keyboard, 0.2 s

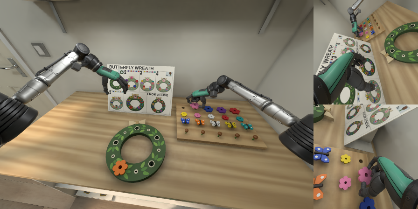R 241 432 512, 0 100 -1, -78 0 63, 28, tips 16 17 107, 17 77 107, 6 44 65, -10 41 58, -21 40 52. L -223 303 484, 0 100 0, -100 0 -9, 78, tips 15 0 124, 21 -93 125, 4 -93 125, -12 -93 122, -27 -91 108. Base. Head 3 32. Camera 481, 0 63 78, 100 1 0

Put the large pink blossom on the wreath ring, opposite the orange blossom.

R> a35 r8 s25 e4 x15
